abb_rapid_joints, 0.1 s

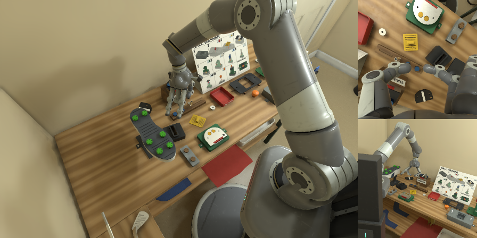R joints 33 45 9 89 -31 72 -128, 541 -257 165, -24 6 -97, 2 100 6, 27, tips 0 -26 158, 30 123 159, 0 24 160, -30 124 157. Torso joints 845. Base. Camera 271 315 875, 28 -52 -81, -88 -48 0
MoveAbsJ [33.1,45.4,9.4,88.8,-30.9,71.7,-128.4], vmax, fine, tool0;
g_MoveTo 26.8;
Set_thumb [0.0,-26.2,157.9];
Set_index [30.3,122.6,158.9];
Set_middle [0.0,23.9,160.0];
Set_ring [-30.3,124.4,157.2];
Set_torso [845.3];
Set_base [0.0,0.0,0.0];

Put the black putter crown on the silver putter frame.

MoveAbsJ [31.6,49.0,10.1,77.7,-33.0,77.1,-132.9], vmax, fine, tool0;
g_MoveTo 26.9;
Set_thumb [0.0,-26.0,157.9];
Set_index [30.3,125.4,156.2];
Set_middle [0.0,24.0,159.9];
Set_ring [-30.3,123.9,157.5];
Set_base [-0.2,0.0,0.0];
